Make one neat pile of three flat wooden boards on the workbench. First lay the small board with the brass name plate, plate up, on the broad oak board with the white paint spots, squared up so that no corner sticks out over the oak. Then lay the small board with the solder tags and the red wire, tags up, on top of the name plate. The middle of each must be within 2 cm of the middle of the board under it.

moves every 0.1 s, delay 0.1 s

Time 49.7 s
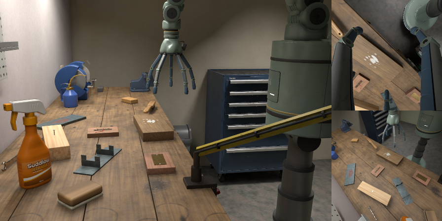C515 R505555559500600500499500400182t500400692i595469692m559581692r441581692l405469692e538436559

hold
R500502493500499500500t500505500i496501500m497496500r503496500l504501500
R498504482500497500500
R497508469500495500500t500504500i496501500m497496500r503496500l504501500
R496510459500494500500t500503500i496501500m498497500r502497500l504501500
R495512453500493501500
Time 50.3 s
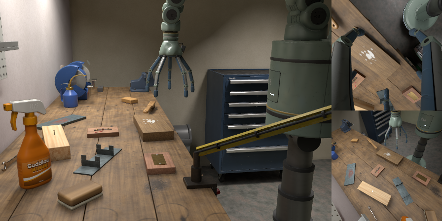C515 R504558550500600500504500400176t500405692i590471692m555576692r445576692l410471692e537438554

R494513450499492501500t500499500i499500500l501500500
R494514450499492501500t500508502i486504503m491488503r509488503l514504503
R494513450499492501500t500501500i499500500m500500499r500500499l501500500
R495513450499492501500t500507501i490503502m494492502r506492502l510503502
R496513450499492500500t500497499i507498498m505506498r495506498l493498498
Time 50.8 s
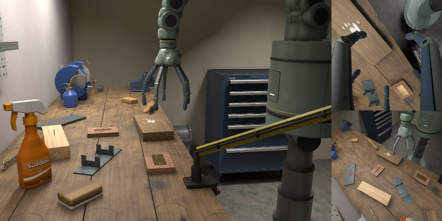C515 R501564524499600500518500402162t500410692i582473693m550569693r450569693l418473693e535444533

R495514450499492500500
R495513450499492501500
R495513450499492501500
R494513450499492501500
R495513450499492501500
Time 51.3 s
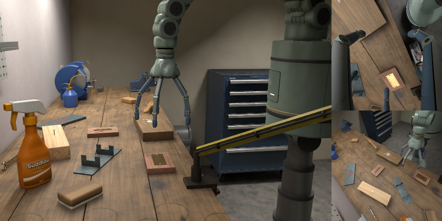C515 R499572495499600499533499406170t500408692i587472692m554574692r446574692l413472692e534457510

R496514450499492501500
R494515451499492502500
R496520455500492501500
R496521465499494501500
R499522480
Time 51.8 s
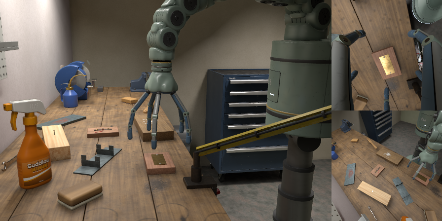C515 R497580473499600499545500411170t500408692i587472692m554574691r446574691l413472692e535470497

R500517493499499501500
hold
R501502500
hold
hold
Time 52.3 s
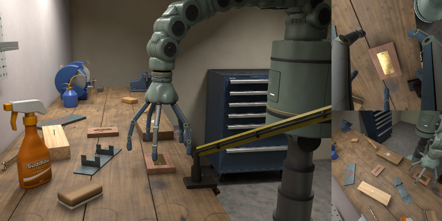C515 R497585469498600498547500412170t500408692i587472692m554574691r446574691l413472692e536479494

R499507499
R498514497
R499520497
R501521499
R500516500
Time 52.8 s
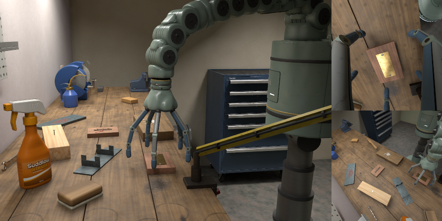C515 R496591468498600498547499412170t500408692i587472692m554574691r446574691l413472692e536485494

R501513501
R500507500
hold
hold
Rt500504500i498501500m498498500r502498500l502501500
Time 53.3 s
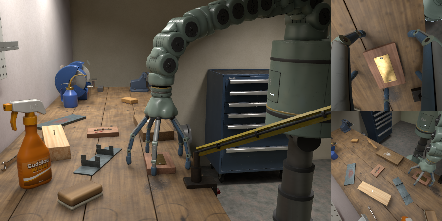C515 R496596468498600498547499412170t500408692i587472692m554574691r446574691l413472692e536491494

R500500500t500509500i493502500m495493500r505493500l507502500
Rt500512500i489503500m493490500r507490500l511503500
Ri490503500m493491500r507491500l511503500
Rt500505500i490503500m493491500r507491500l510503500
Rt500504500i489503500m493490500r500501500l511503500
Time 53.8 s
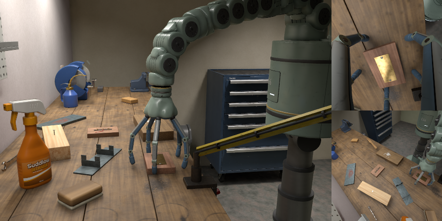C515 R496596468498600498547499412144t500421692i575476692m545563692r454564691l426476692e536491494

Rt500505500i489503500m493490500l511503500
Rt500507500i489503500m493490500l511503500
Rt500508500i489504500m493490500l511504500
Rt500508500i489504500m493490500l511504500
Rt500508500i489504500m493490500l511504500
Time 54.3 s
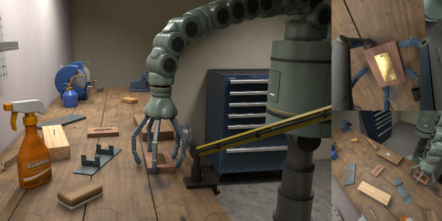C515 R496596468498600498547499412125t500432692i557481692m534547691r453565691l443481692e536491494

Rt500508500i489504500m493490500l511504500
Rt500508500i489504500m500500499l511504500
Rt500502500i493502499m496494499r505493501l506502499
Rt500514498i478507495m485479495r517476501l524508495
Rt500528496i461513489m474464489r528461498l540513488
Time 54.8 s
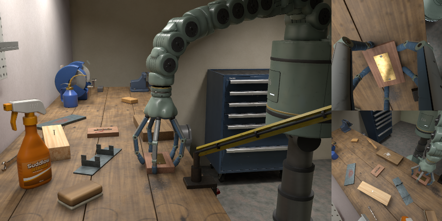C515 R496596468498600498547499412111t500439692i546485692m529539691r456561692l453485692e536491494

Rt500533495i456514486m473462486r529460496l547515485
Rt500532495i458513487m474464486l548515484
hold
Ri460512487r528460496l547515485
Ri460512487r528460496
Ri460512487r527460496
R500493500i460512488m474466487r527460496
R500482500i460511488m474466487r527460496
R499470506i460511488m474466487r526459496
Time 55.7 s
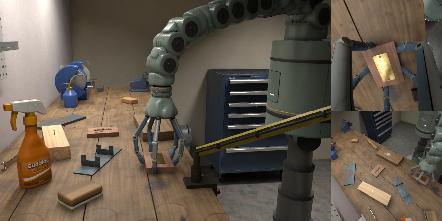C515 R496595468498600498547499412106t500441691i543486691m526536691r457559692l453485692e536490494

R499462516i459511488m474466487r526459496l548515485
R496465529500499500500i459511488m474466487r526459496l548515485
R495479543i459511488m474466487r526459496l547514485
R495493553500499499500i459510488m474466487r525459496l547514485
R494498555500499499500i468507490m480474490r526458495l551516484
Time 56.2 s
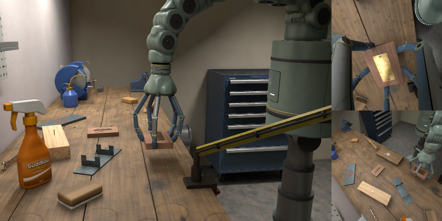C515 R495580479497600498548500412102t500441691i538488690m523531690r457559692l449483692e534470501

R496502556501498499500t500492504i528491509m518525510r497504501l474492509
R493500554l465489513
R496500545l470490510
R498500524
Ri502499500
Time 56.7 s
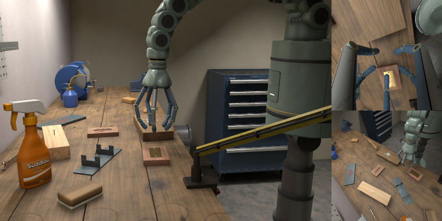C515 R492580507498600498549499413068t500459692i537488691m523532691r476533691l463488691e529464519

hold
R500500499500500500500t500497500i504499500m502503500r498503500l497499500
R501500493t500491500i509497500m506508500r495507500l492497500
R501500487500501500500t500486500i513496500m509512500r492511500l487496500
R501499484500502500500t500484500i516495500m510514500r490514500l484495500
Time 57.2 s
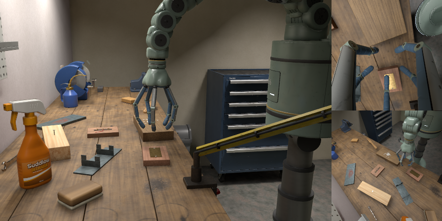C515 R492580507498600498549499413078t500454692i543486691m526536691r473537691l457486692e529464520

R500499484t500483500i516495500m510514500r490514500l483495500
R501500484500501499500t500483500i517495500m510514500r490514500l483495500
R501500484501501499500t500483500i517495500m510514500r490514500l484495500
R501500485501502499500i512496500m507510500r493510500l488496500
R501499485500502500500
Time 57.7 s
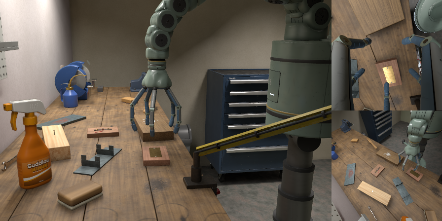C515 R493580499499600499547499412134t500426692i569477692m543559692r457559692l431478692e530466514

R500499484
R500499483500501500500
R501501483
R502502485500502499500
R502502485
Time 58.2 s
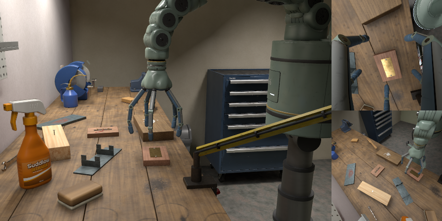C515 R493579491499600499545500411145t500421692i575476692m547564692r454564692l424475692e531468508

R500502484500501500500
R500503484500501500500
R501504485
R501506487500502500500
R500509489
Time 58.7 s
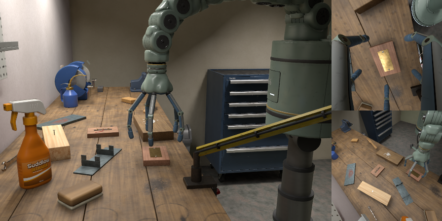C515 R494581483500600500543500410145t500421692i575476692m547564692r454564692l424475692e532472503

R500512494
R501511498
R500505500
hold
R499500500
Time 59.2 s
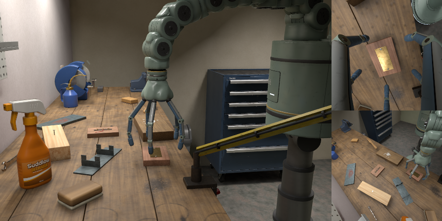C515 R494585480500600500542500409145t500421692i575476692m547564692r454564692l424475692e532478501

hold
hold
R500505500
R500512499501500500500
R500518499
R500520499
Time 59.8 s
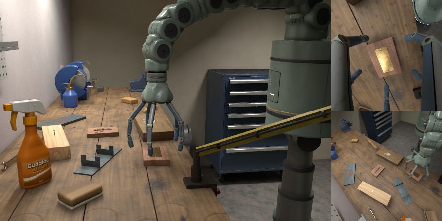C515 R494587480500600500542500409145t500421692i575476692m547564692r454564692l424475692e532480501

R501518501
R500514500
R500509500
hold
hold
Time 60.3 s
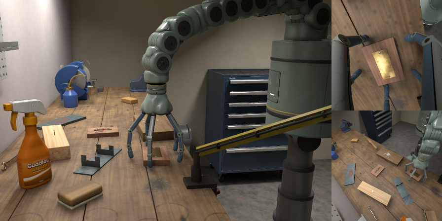C515 R494596479500600501542500409145t500421692i575476692m547564692r454564692l424475692e532489501

Rt500505500i497501500m498497500r502497500l502501500
Rt500511500i491503500m495493500r505493500l508502500
Rt500512500i489504500m493491500r507491500l510503500
Ri489504500m493491500r507491500l510503500
Rt500493500i489504500m493491500r507491500l510503500
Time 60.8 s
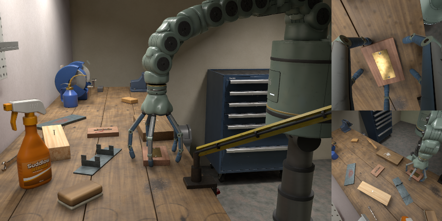C515 R494596480500600500542500409128t500431692i567478692m542558692r458557692l431478692e532489501

Rt500491500i489504500m493491500r500501500l510503500
Ri489504500m493491500l511503500
Ri489504500m493490500l511504500
Ri489504500m493490500l511504500
Ri490503500m493491500l511504500
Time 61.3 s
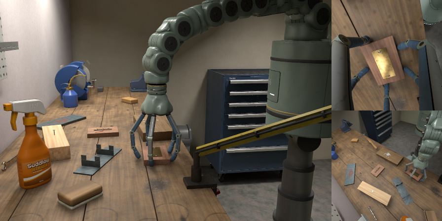C515 R494596480500600500542500409120t500423692i550484692m531543692r459556692l448483692e532489501

Ri495502500m501501500l501500500
Rt500520500i488504498m493490498r508488500l513504498
Rt500534498i471509493m482475493r520472498l531510493
Rt500543495i455514485m472461485r529460492l548516485
Rt500541495i455514484m473462485r529460492l550516484
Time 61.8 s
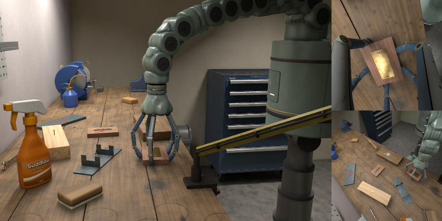C515 R494596480500600500542500409107t500430692i542486691m527537691r462552692l452484692e532489501

Rl551516483
Ri458513485l549516484
Rm474465485r528461491
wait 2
R500492500
R500480500i458513485m474465486r527460491
R499468506500499500500i458513485m474466486r527460491
R499460516i458513485m474466486r527460491
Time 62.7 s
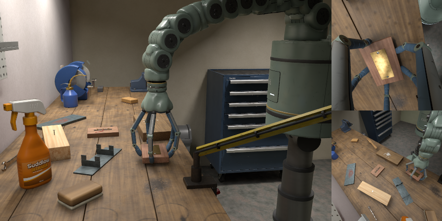C515 R494592480500600500542500409105t500431691i541487691m525535691r463551692l451484692e532485501

R497468531500498500500i458512485m474466486r527460491
R496482544i458512485m474466486r527460491
R497494552500498499500i458512485m474466486r526460491
R495497554500497499500i458512485m473466486r526460491
R497500555501497499500i458512485m473466486r526459491
